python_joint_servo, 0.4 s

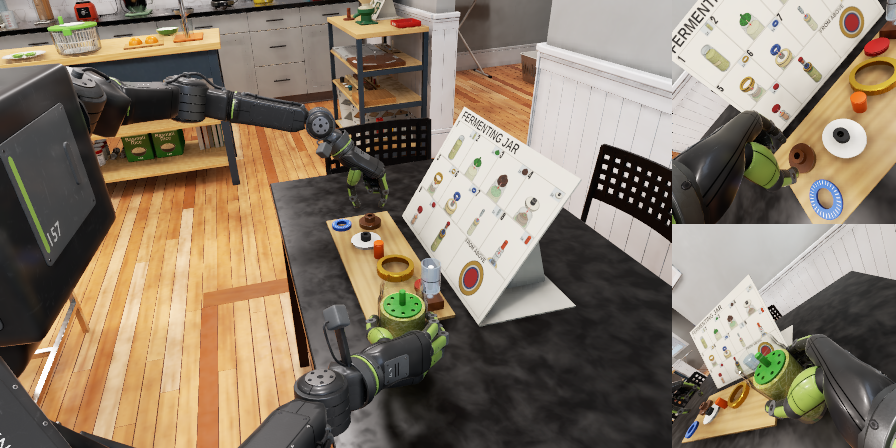R joints 41 34 -78 91 132 16 2, 520 20 90, 17 95 -27, 98 -17 0, 70, tips 15 5 124, 21 90 126, 4 91 125, -12 91 122, -28 87 109. L joints 54 67 -68 72 89 -38 -13, 542 472 67, 0 0 -100, -98 21 0, 26, tips 15 -18 124, 15 -75 126, 7 -44 74, -10 -41 66, -21 -39 59. Torso joints 395. Base. Camera 390 -559 610, 6 87 -50, 99 -10 -7
right.servo_j([0.718, 0.595, -1.361, 1.591, 2.301, 0.282, 0.032])
right.gripper.move(0.070)
right.move_thumb(0.015, 0.005, 0.124)
right.move_index(0.021, 0.090, 0.126)
right.move_middle(0.004, 0.091, 0.125)
right.move_ring(-0.012, 0.091, 0.122)
right.move_little(-0.028, 0.087, 0.109)
left.servo_j([0.937, 1.165, -1.186, 1.248, 1.550, -0.665, -0.234])
left.gripper.move(0.026)
left.move_thumb(0.015, -0.018, 0.124)
left.move_index(0.015, -0.075, 0.126)
left.move_middle(0.007, -0.044, 0.074)
left.move_ring(-0.010, -0.041, 0.066)
left.move_little(-0.021, -0.039, 0.059)
torso.move(0.395)
base.move(0.000, 0.000, 0.000)

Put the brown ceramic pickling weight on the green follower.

right.servo_j([0.720, 0.594, -1.363, 1.591, 2.304, 0.282, 0.032])
right.gripper.move(0.055)
right.move_thumb(0.016, 0.018, 0.124)
right.move_index(0.020, 0.085, 0.126)
right.move_middle(0.004, 0.085, 0.125)
right.move_ring(-0.012, 0.089, 0.122)
right.move_little(-0.028, 0.088, 0.109)
left.servo_j([0.909, 1.144, -1.191, 1.231, 1.540, -0.631, -0.226])
left.move_thumb(0.015, -0.019, 0.124)
left.move_ring(-0.010, -0.041, 0.065)
